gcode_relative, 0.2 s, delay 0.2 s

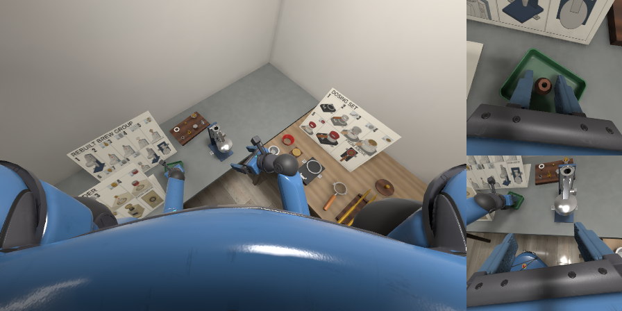R 380 -35 342, 43 56 -70, 78 -63 -3, 94. L 447 366 24, 50 40 -77, 63 -78 0, 37. Base. Camera 91 0 988, 42 0 -91, 1 -100 0

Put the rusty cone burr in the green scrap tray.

T2 G91 G1 X0.2 Y0.1 Z11.4
